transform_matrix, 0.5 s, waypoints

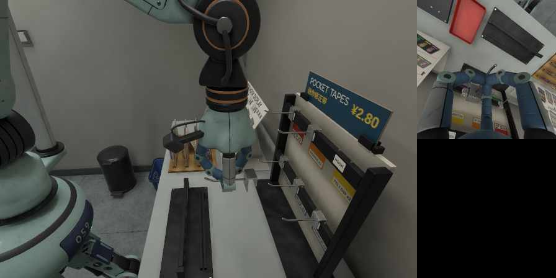R 460 -101 269, 0 0 -100, 1 100 0, 1, tips 0 -11 131, 6 3 132, -6 4 132. Base. Camera 420 -374 530, 4 85 -53, 100 -6 -2
matrix: -1.000 0.012 0.000 0.460 0.012 1.000 -0.002 -0.101 0.000 -0.002 -1.000 0.269; gripper: 0.001; thumb: 0.000 -0.011 0.131; index: 0.006 0.003 0.132; middle: -0.006 0.004 0.132
base: 0.000 0.000 0.000

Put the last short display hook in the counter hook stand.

matrix: -1.000 0.007 0.005 0.577 0.007 1.000 0.001 -0.098 -0.005 0.001 -1.000 0.318; gripper: 0.000; thumb: 0.000 -0.008 0.130; index: 0.003 0.001 0.130; middle: -0.003 0.002 0.129
